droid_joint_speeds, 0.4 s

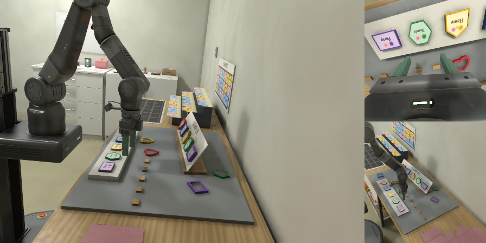R joints 17 36 101 0 43 -10, 444 -187 75, 0 0 -100, 13 99 0, 74. Torso joints 442. Base. Camera 597 -1148 487, 3 96 -29, 99 0 10

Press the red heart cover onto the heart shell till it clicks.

[-0.50, 0.15, -0.15, 0.01, -0.01, 0.76, 0.33, 0.000, 0.000, 0.000, 0.000]
